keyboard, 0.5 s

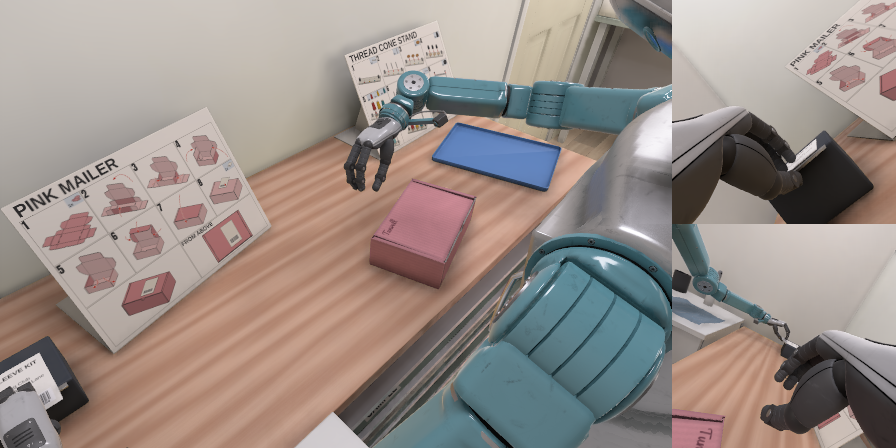R 63 525 727, -15 86 -49, -73 -42 -53, 32, tips 15 23 125, 21 70 125, 4 70 125. L -429 613 306, -50 70 51, 49 71 -50, 9, tips 15 -35 124, 21 -62 125, 4 -58 125. Base. Camera 698, 0 65 76, 100 0 0

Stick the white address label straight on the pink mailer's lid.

R> x1 L> a1 r6 w1 x9 thumb 0 -4 -1 index 0 6 0 middle 0 1 0
